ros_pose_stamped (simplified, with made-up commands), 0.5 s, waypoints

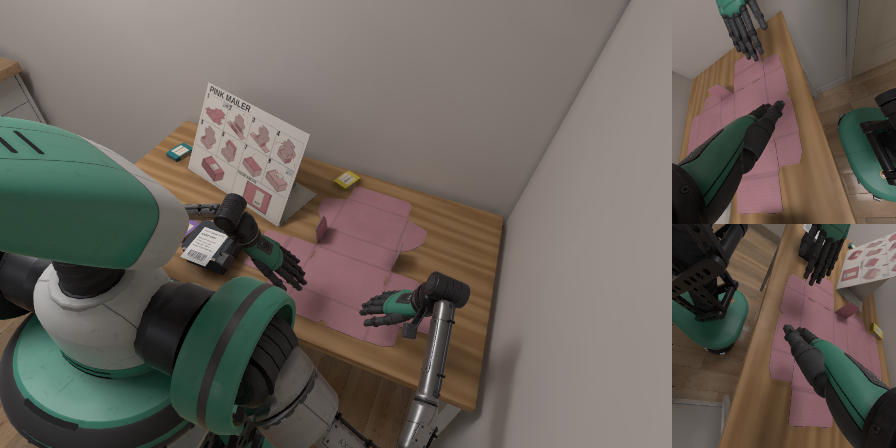R 304 -403 105, -9 -26 -96, 31 91 -27, 30, tips 56 103 74, 27 143 97, 4 154 102, -17 145 97, -40 124 84. L 309 -43 105, -7 26 -96, -28 92 27, 29, tips 55 -104 75, 27 -143 97, 5 -154 102, -17 -145 97, -40 -124 84. Base. Camera -160 -376 937, 64 20 -74, 37 -93 6
right_pose: {position: {x: 0.3040, y: -0.4031, z: 0.1054}, orientation: {x: -0.160, y: -0.978, z: 0.135, w: 0.025}}
right_gripper: {position: 0.0300}
right_thumb: {thumb_x: 0.0557, thumb_y: 0.1035, thumb_z: 0.0744}
right_index: {index_x: 0.0267, index_y: 0.1432, index_z: 0.0969}
right_middle: {middle_x: 0.0044, middle_y: 0.1537, middle_z: 0.1019}
right_ring: {ring_x: -0.0173, ring_y: 0.1450, ring_z: 0.0973}
right_little: {little_x: -0.0400, little_y: 0.1244, little_z: 0.0836}
left_pose: {position: {x: 0.3094, y: -0.0435, z: 0.1048}, orientation: {x: 0.144, y: -0.980, z: -0.137, w: 0.017}}
left_gripper: {position: 0.0294}
left_thumb: {thumb_x: 0.0552, thumb_y: -0.1040, thumb_z: 0.0745}
left_index: {index_x: 0.0265, index_y: -0.1433, index_z: 0.0970}
left_middle: {middle_x: 0.0046, middle_y: -0.1537, middle_z: 0.1018}
left_ring: {ring_x: -0.0174, ring_y: -0.1451, ring_z: 0.0973}
left_little: {little_x: -0.0400, little_y: -0.1245, little_z: 0.0836}
base: {forward: 0.0000, left: 0.0000, turn_left: 0.000}

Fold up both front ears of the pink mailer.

right_pose: {position: {x: 0.3085, y: -0.5041, z: 0.0582}, orientation: {x: -0.154, y: -0.960, z: 0.230, w: 0.041}}
right_gripper: {position: 0.0303}
right_thumb: {thumb_x: 0.0563, thumb_y: 0.1035, thumb_z: 0.0743}
right_index: {index_x: 0.0271, index_y: 0.1429, index_z: 0.0976}
right_middle: {middle_x: 0.0043, middle_y: 0.1537, middle_z: 0.1019}
right_ring: {ring_x: -0.0173, ring_y: 0.1444, ring_z: 0.0976}
right_little: {little_x: -0.0400, little_y: 0.1247, little_z: 0.0836}
left_pose: {position: {x: 0.3132, y: 0.0718, z: 0.0698}, orientation: {x: 0.145, y: -0.961, z: -0.231, w: 0.033}}
left_gripper: {position: 0.0292}
left_thumb: {thumb_x: 0.0554, thumb_y: -0.1041, thumb_z: 0.0742}
left_index: {index_x: 0.0267, index_y: -0.1436, index_z: 0.0967}
left_middle: {middle_x: 0.0049, middle_y: -0.1532, middle_z: 0.1021}
left_ring: {ring_x: -0.0173, ring_y: -0.1447, ring_z: 0.0980}
left_little: {little_x: -0.0400, little_y: -0.1247, little_z: 0.0836}
